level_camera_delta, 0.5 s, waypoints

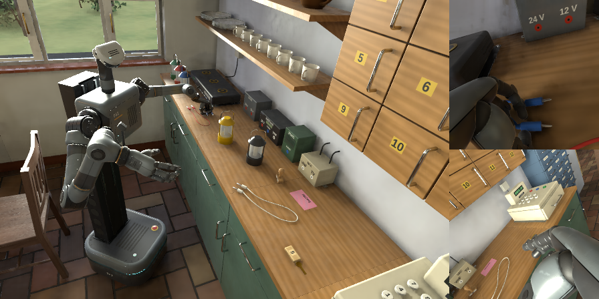R -162 634 825, 60 42 68, 69 16 -71, 96, tips 17 -13 122, 29 106 124, 6 107 125, -18 107 121. L -58 993 1872, 20 94 -27, -75 -3 -66, 6, tips 18 -30 107, 25 -62 109, 6 -44 75, -13 -40 67. Base. Camera 1892, 4 57 82, 100 -7 0

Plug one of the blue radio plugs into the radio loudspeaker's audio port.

R501500500500500500500 L501504499499501503499t500503500i500509500m500500501r500500501 B500500500
